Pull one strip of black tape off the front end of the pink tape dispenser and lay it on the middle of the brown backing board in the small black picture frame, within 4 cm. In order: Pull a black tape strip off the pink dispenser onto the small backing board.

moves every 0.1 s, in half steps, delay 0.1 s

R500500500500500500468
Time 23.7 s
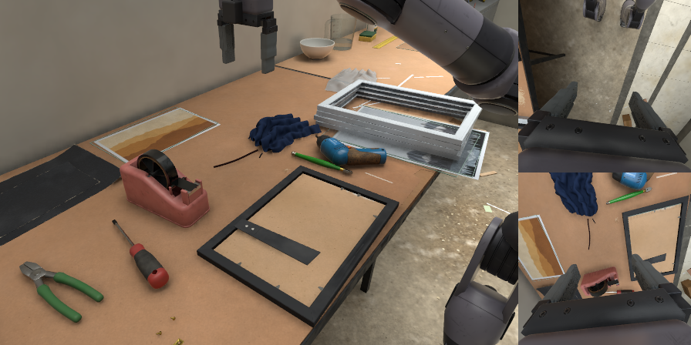C535 R493556427500600501576500435094e534512369 L585564277500600500576500436094e649523248

R496500491503490499500
R489502477506476494500
R478506459511460493500
R471510447514448492500
R468514441519440493500
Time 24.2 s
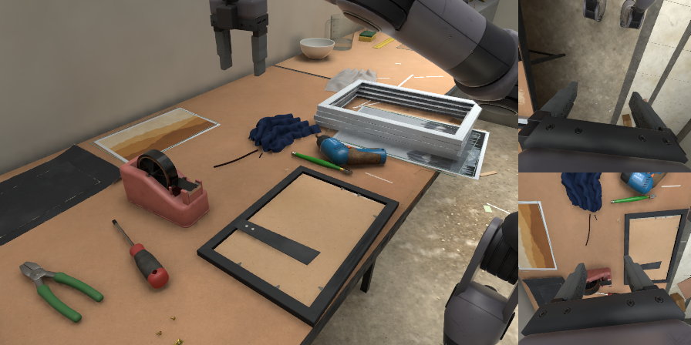C535 R490557421503600506588501452062e535513365 L585564277500600499576500436094e649523248

R471518440520438494500
R469522439519438495500
R470526442519440500500
R468530445520440503500
R468532445520440503500
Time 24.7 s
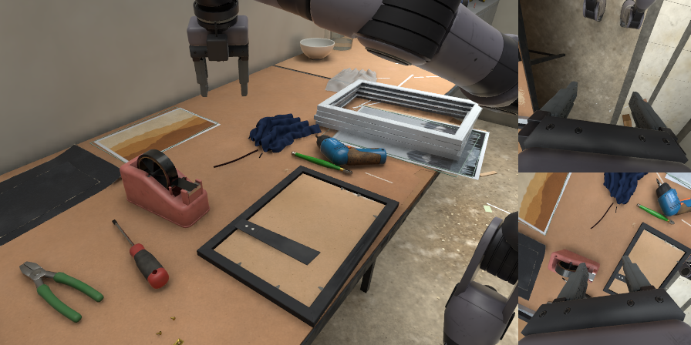C535 R481562406498597525600500505062e538519350 L585564277500600499576500436094e649523248

R465536446518438504500
R463540449519438507500
R464546452517438510500
R462548455516440512500e530512462
R464548464514444511500
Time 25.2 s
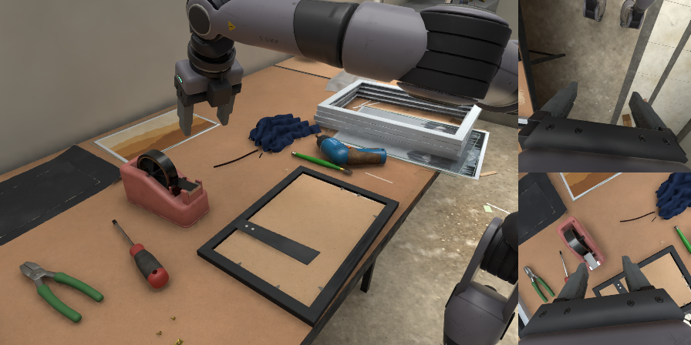C535 R472573393476591534582500557062e545525336 L585564277500600500576500436094e649523248

R467544473512450512500
R474536482508460510500
R480526490505472508500
R487516494504484505500
R494508499501492503500
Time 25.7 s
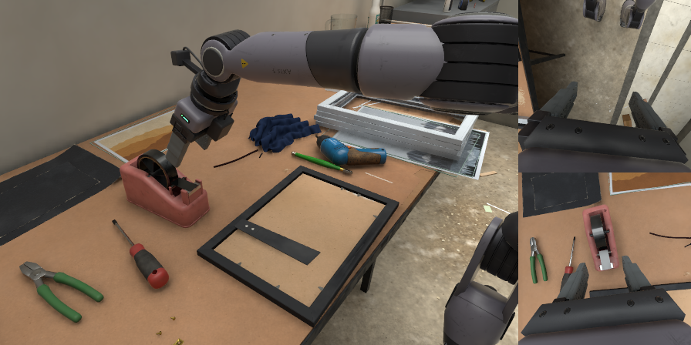C535 R465582388457585529556500583062e549526332 L585564277500600500576500436094e649523248

R498502499
hold
hold
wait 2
R493516503502500501473
R487532506
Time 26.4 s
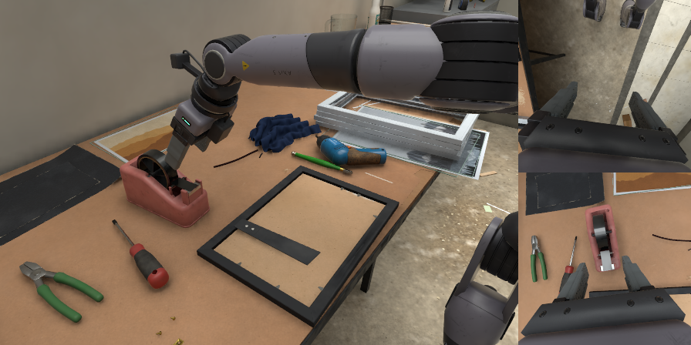C535 R464583388456585529555500583062e548527332 L585564277499600500576500436094e649523248

R482546510
R482548510
R485548509
R488542509
R490532505
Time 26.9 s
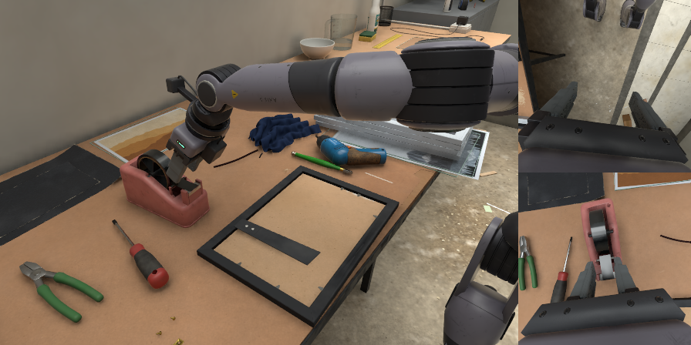C535 R460594390456585529555500583035e544532334 L585564277500600500576500436094e649523248

R493524503
R497516501
R497510501
R497506501
R499504502
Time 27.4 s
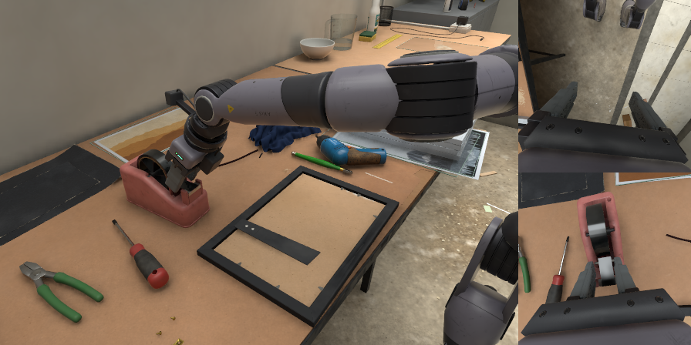C535 R459599391456585529555500583035e542535336 L585564277500600500576500436094e649523248

hold
hold
R500500500500500500485
hold
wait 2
R499500497500500500500
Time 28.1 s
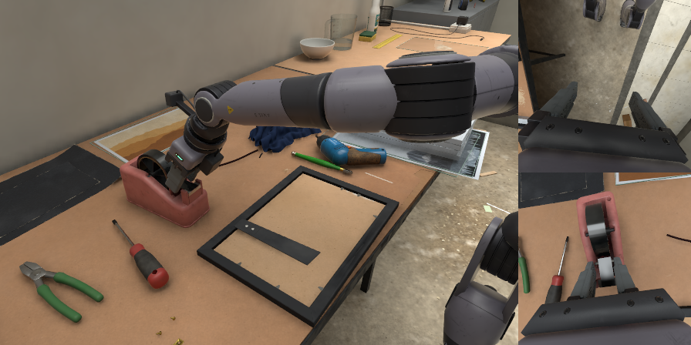C535 R459600391456585530555500583023e542536336 L585564277500600500576500436094e649523248

hold
R500500500
hold
hold
Re499486506
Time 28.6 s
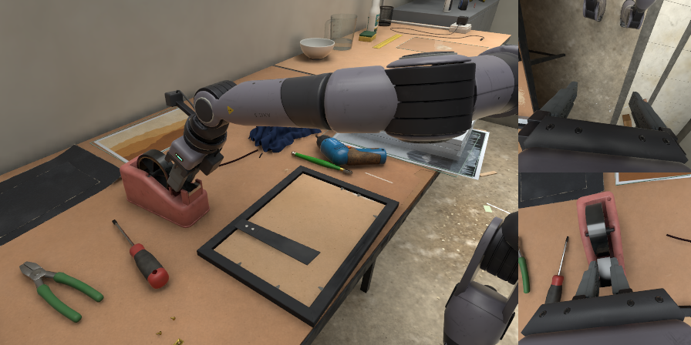C535 R459600391456585530555500583024e542536336 L585564277500600500576500436094e649523248

Re498464515
Re495450523
Re496450526
R498498499e497454528
R499498497e498460527
